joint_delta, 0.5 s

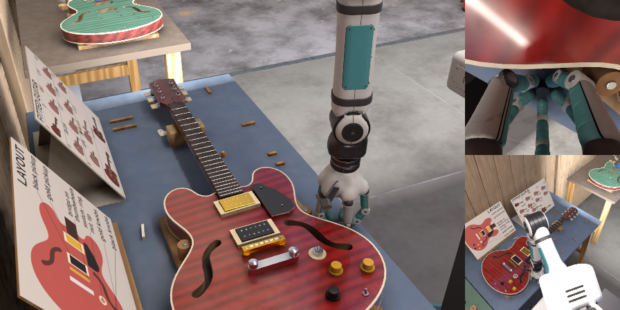R joints 21 52 129 1 -1 82, 371 -120 20, 0 0 -100, -26 -97 0, 28, tips 0 -22 146, 21 -7 146, 13 17 146, -13 18 146, -21 -7 146. Torso joints 884. Base. Camera 886 627 802, -28 -78 -56, -93 36 -3

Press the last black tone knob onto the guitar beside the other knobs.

R499501498500500501493t500504500i496501500m497497500r503496500l504501500 B500500500
